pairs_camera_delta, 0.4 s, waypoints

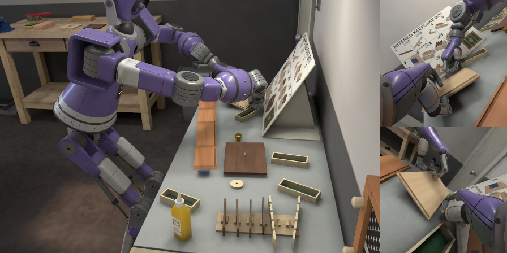R 271 -74 1516, 11 78 61, 26 -62 74, 0, tips 33 78 95, 27 109 122, 6 40 64, -10 37 59. L 188 -157 1596, 31 89 32, -84 10 53, 15, tips 18 -25 106, 17 -68 108, 6 -43 74, -10 -40 66. Base. Camera 1507, -6 -89 -46

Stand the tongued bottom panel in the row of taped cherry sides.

R: position x=-1 y=+0 z=+1 rotation rx=-0.1 ry=-0.3 rz=-0.2 thumb thumb_x=+0 thumb_y=+0 thumb_z=+0 index index_x=+3 index_y=+3 index_z=-1 middle middle_x=+0 middle_y=-1 middle_z=+1 ring ring_x=+0 ring_y=+0 ring_z=+0 | L: position x=+18 y=-25 z=-25 rotation rx=+6.2 ry=-6.3 rz=+10.9 grip=-1 thumb thumb_x=-1 thumb_y=-1 thumb_z=-1 index index_x=-1 index_y=+0 index_z=+0 middle middle_x=+0 middle_y=+0 middle_z=-1 ring ring_x=+0 ring_y=+0 ring_z=+0 | base forward=+0 left=+0 turn_left=+0.0
